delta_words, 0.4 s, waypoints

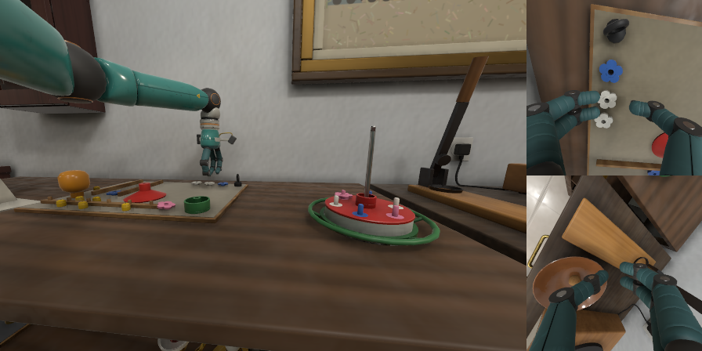R 520 -14 294, -13 92 38, -53 -39 75, 15, tips 0 -17 145, 12 16 147, -12 16 147. L -171 99 576, -1 100 0, -5 0 -100, 36, tips 0 27 129, 12 -26 130, -12 -26 131. Base. Head 31 10. Camera 146, 0 17 99, 100 0 0

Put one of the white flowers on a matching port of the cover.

R close 1t500500500i500500500m500500500 L left 14 down 3 away 11 cw 5 open 1t500499500i500500500m500500500 B500500500 E499500
